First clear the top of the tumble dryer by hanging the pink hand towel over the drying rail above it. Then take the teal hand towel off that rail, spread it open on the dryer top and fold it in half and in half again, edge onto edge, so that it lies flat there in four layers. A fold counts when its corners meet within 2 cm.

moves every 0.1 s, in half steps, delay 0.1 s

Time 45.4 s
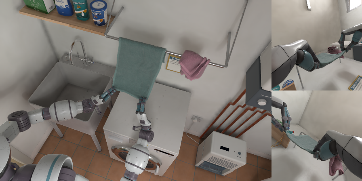C556 R520780418515466593463411474000t521549654i531567656m505566655e481835273 L470779435579471554492582556000t519455654i526439654m506439655e318798387

R490560469485502503500 L489562471481500505500e475538472
R494542478486502504500 L492544477481500505500
R499522490486502504500 L498524487481500505500
R505490507 L503492506486500504500
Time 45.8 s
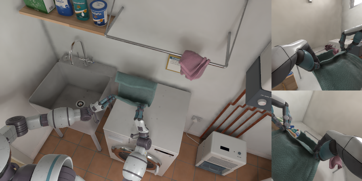C556 R518792412517477596465408484000t521549654i531566656m505565655e478835263 L468792429580482557489589544000t519455654i526439654m506439655e313806381

R511464520 L510464519
R517440535 L517438535496498500500
R520426541 L520426541496496500500e519476520
R522416550 L522416550496496500500e522466526
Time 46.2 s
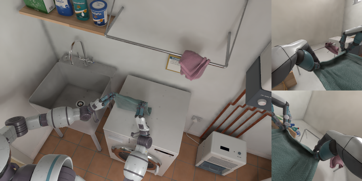C556 R520786416518480596466407487000t521549654i531566656m505565655e482833264 L470786433580487558488592538000t519455654i526439654m506439655e314805382

R524414555 L524412555496498500500e527462529
R526416563 L526414563495498501500e533460528
R529418567 L526420568495496501500e537456528
R530422572501504503500 L528420571494494503500e541456525
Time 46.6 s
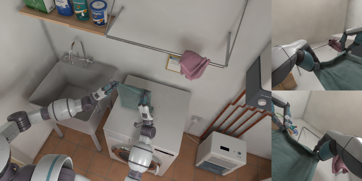C556 R525768428517480596466407487000t521549654i531566656m505565655e491829277 L475768445579489560487593534000t519455654i526439654m506439655e320797388

R529428574501506505500 L529426574492492507500e543460522
R529432579502508508500 L530428577491490508500e546462520
R528432580503510511500 L531428580491488508500e550458517
R529436583503510511500 L532434581490490510500e551442524
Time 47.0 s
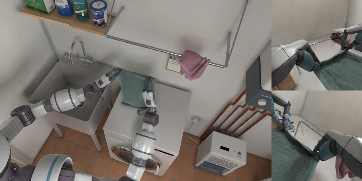C556 R532752443521479596468406487000t521549654i531566656m505565655e497825295 L481752461577496564481594528000t519455654i526439654m506439655e329788393

R529438586501508510500 L533436583491490508500e545412535
R531438587502508508500 L532436585492490509500e543388538
R529440586502508508500 L533436583492490509500e546374533
R529440586502508508500 L532436585492490509500e552368525
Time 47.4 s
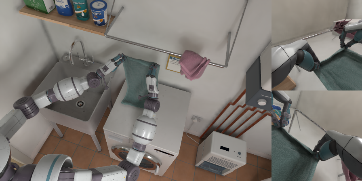C556 R539739461528479594474404486000t521549654i531566656m505566655e497820318 L488739478572505569474594521000t519455654i526439654m506439655e339769400

R530440584502508508500 L531436587492490509500e564380513
R529442583502506508500 L531438582492490509500e573404498
R524446578502506508500 L530442577491490508500e582422485
R522452566502506508500 L525450565493492508500e580434477
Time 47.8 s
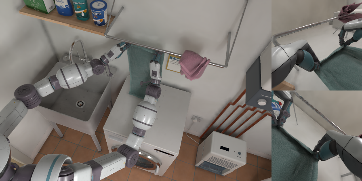C556 R546726479534479592479403485000t521549654i531566656m505566655e495810339 L495726496568513572467593514000t519455654i526439654m506439655e352744403

R516462553 L519460552495494504500e575446474
R511474536501504503500 L512474539496494502500e562462476
R508482523 L508482526498494503500e546474480
R502492513499502502500 L504490514e525488489
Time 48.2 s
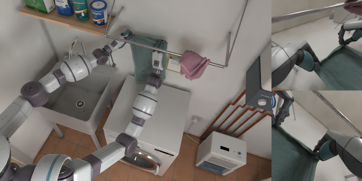C556 R550718491538478590482403484000t521549654i531566656m505566655e493801353 L500718507565518574463593509000t519455654i526440654m506439655e367732398

hold
hold
L499496502
hold
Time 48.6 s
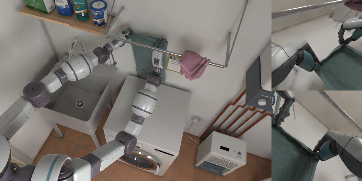C556 R550717492539479590483403485000t521549654i531566656m505566655e492800354 L500717509563519575462592508000t519455654i526440654m506439655e371731397

hold
R500500500
hold
hold
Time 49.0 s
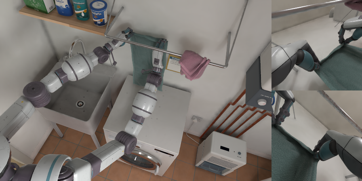C556 R550717492539479590483403485000t521549654i531566656m505566655e492800354 L500716509563519575462592509000t519455654i526440654m506439655e371730397

hold
hold
hold
hold
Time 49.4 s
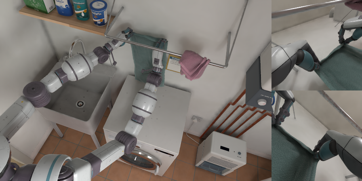C556 R550717492539479590483403485000t521549654i531566656m505566655e492800354 L500716509563519575462592509000t519455654i526440654m506439655e371730397

hold
hold
hold
hold
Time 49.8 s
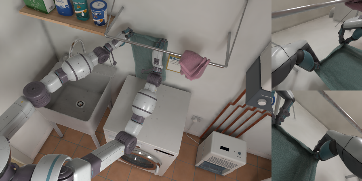C556 R550717492539479590483403485000t521549654i531566656m505566655e492800354 L500716509563519575462592509000t519455654i526440654m506439655e371730397

hold
hold
hold
hold
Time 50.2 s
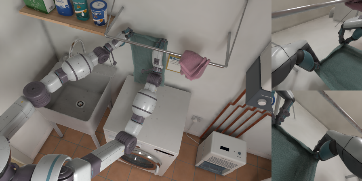C556 R550717492539479590483403485000t521549654i531566656m505566655e492800354 L500716509563519575462592509000t519455654i526440654m506439655e371730397

hold
hold
hold
hold
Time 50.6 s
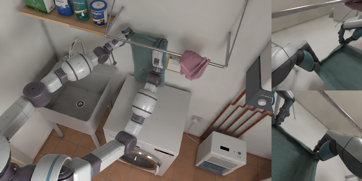C556 R550717492539479590483403485000t521549654i531566656m505566655e492800354 L500716509563519575462592509000t519455654i526440654m506439655e371730397

hold
hold
hold
hold
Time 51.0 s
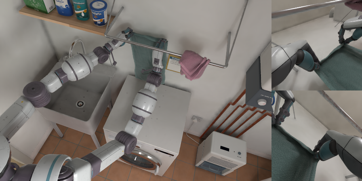C556 R550717492539479590483403485000t521549654i531566656m505566655e492800354 L500716509563519575462592509000t519455654i526440654m506439655e371730397

hold
hold
hold
hold
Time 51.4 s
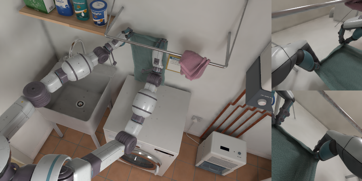C556 R550717492539479590483403485000t521549654i531566656m505566655e492800354 L500716509563519575462592509000t519455654i526440654m506439655e371730397

hold
R499502497 L499502497
R496512486496500502500 L495512488495504501500
R493524473493500505500 L489524475490510506500
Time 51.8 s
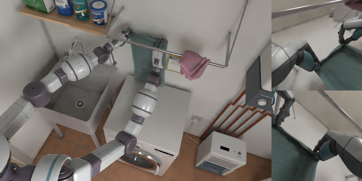C556 R550717492539479590483403485000t521549654i531566656m505566655e492800354 L500716509563519575462592509000t519455654i526440654m506439655e370730397

R485536457488500505500 L481536461486514508500
R479544444484498507500 L477546448481518510500
R476556433482498508500 L474556437477522512500e404504531
R477562427479500509500 L473560430476526514500
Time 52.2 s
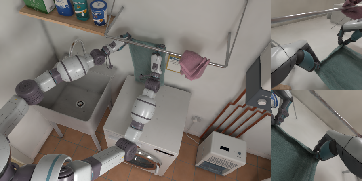C556 R547725484539489592487401493000t521548654i531566656m505566655e493809344 L497724501568530567458591503000t519455654i526440654m506440655e355734403

R476564424480500507500 L473564427476526514500
R476566424482498508500 L471568426477522512500
R477568427484498507500 L473570427478520510500
R476570429484498507500 L474572428478522510500e445454508
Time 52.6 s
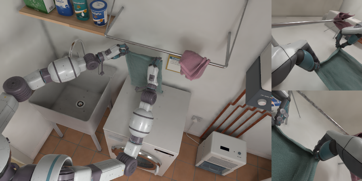C556 R542739468538504592493401507000t521548654i531566656m505565655e493820324 L492738486574545549450586496000t519455654i526440654m506440654e338733407

R478570430484500507500 L476570429480522511500e457434503
R478570430483500506500 L473570430481518512500e465440501
R478570430481500510500 L476574429481514517500e468462500
R479568433479502513500 L476572433483510518500e469480501
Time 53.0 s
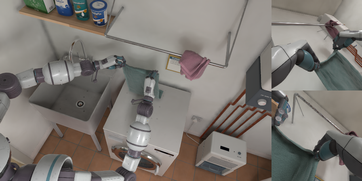C556 R537754453537517591498402519000t521548654i531566655m505565654e491827304 L487753470576556532443582492000t519456654i526440654m506440654e328726408

R481560445480502511500 L482562443487506518500e471502502
R484546459481502510500 L486548455492502518500e471538502
R488540465482502511500 L491544458493502517500e470590499
R486546460482502511500 L488548452493502517500e472624493
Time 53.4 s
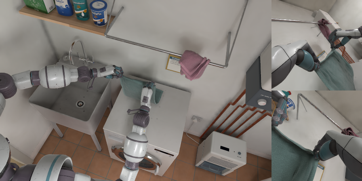C556 R533767440536533587506406533000t521548654i531566655m505565654e489831288 L482767458569568523433573487000t519456655i526440654m506440654e321730408

R481560448480502511500 L482562443492500518500
R478568437479502513500 L478566437493500517500
R479570433479502513500 L480570431495500518500
R479572433480502511500 L480574431494500519500
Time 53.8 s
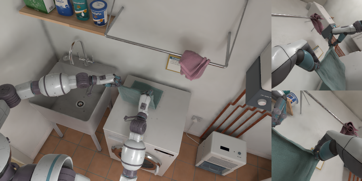C556 R529780429534548581515412546000t521548654i531566655m505565654e487832275 L478779447560577519424563484000t519456655i526440654m506440654e315754406

R479574435480504511500 L480576434492500518500
R478576437479504513500 L480576434492500518500
R477574436479502513500 L480576434492502518500
R478574434481502512500 L481574432492502518500
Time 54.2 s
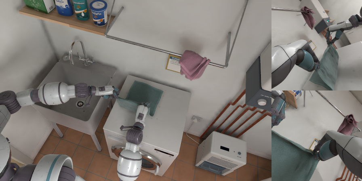C556 R524796415531562572523421557000t521548654i531566655m505565654e481833260 L474795432550585516417552481000t519456655i526440654m506440654e312766403

R480574434481502512500 L481576432495500518500
R479576435479502513500 L481576432495500518500
R478574437479502513500 L479576435494500519500e500542484
R479572440476504514500 L480570438493500521500e505530487
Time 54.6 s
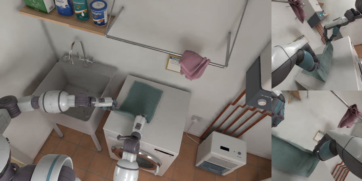C556 R519813400525574562531433567000t521548654i531566655m505565654e475831244 L469812417539592511411540479000t519456655i526440653m506440654e310774400

R482566443472504516500 L484568440489500524500e515514495
R485554450473502515500 L487556446492500523500e517504498
R488552456480500511500 L487554454493498517500e510516494
R486546460485500505500 L488548456496494507500e499532486
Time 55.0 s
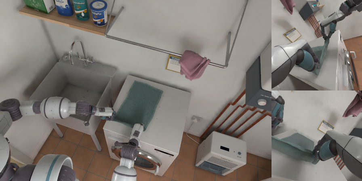C556 R515827387518586548539449577000t521548654i531566655m505565654e473827234 L465826405524597506406525477000t519456655i526440653m506440654e312779398

R486540460489498503500 L486540460499492502500
R486538460492496502500 L484538459503492499500
R487540458493496501500 L485542457502492497500
R486540460491496500500 L486542455502490497500
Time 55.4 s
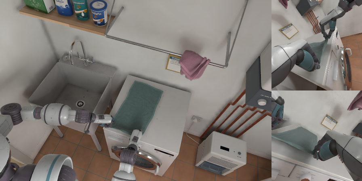C556 R512836379515590541539457581000t521548654i531566655m505565654e471823225 L462835396521598506406522472000t519456655i526441653m506440654e311787393

R486536460487494502500 L484538456503486495500
R486532460487494502500 L485534457503484495500
R489528464488494500500 L487530463503484495500
R492520474492494502500e517472478 L490520473502488497500
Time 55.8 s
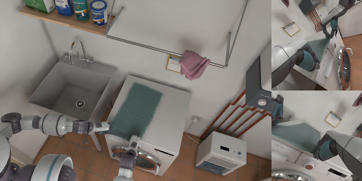C556 R509844370513593534536463586000t521548654i531566655m505565654e471817217 L459844387524597509410526464000t519456655i526441653m506440654e307802384

R497510489e517482491 L495512488
R501504498497500501500e508494498 L499504497
hold
hold
